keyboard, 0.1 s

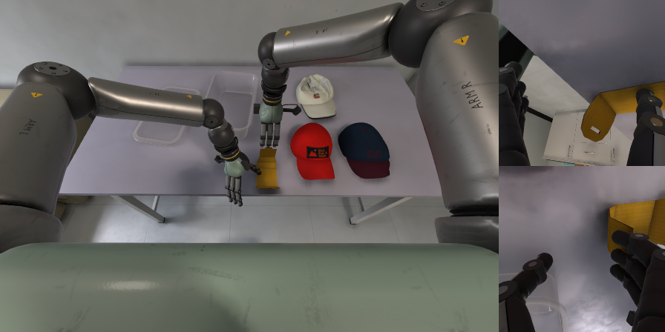R 71 553 450, 0 99 -14, -2 -14 -99, 69, tips 0 -44 145, 23 42 147, 0 42 146, -23 42 147. L -8 640 284, 32 89 -31, 57 8 81, 126, tips 0 76 145, 23 -74 147, 0 -74 147, -23 -74 147. Base. Head 0 60. Camera 1413, 0 87 50, 100 0 0

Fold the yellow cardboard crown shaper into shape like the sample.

R> f2 s11 k2 L> thumb 0 1 -1
